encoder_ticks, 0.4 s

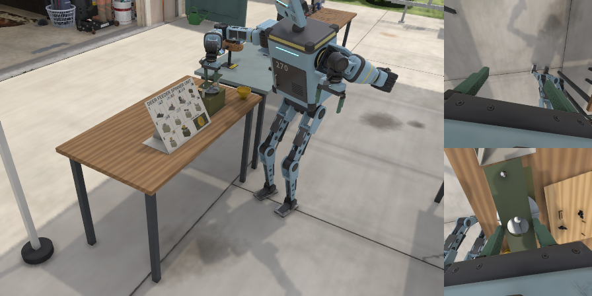R joints 95 74 -79 120 -93 89 24, 396 -364 208, -1 2 -100, 37 -93 -2, 57. L joints 138 82 -96 107 -79 111 -154, 379 476 381, 0 0 -100, 0 -100 0, 110. Torso joints 464. Base. Camera 1758 1308 1134, -55 -62 -55, -77 64 5
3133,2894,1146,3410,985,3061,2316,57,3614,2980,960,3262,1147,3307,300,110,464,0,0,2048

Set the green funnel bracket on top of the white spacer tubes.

3120,2892,1140,3405,973,3049,2318,49,3614,2977,960,3261,1147,3307,302,110,464,0,0,2048
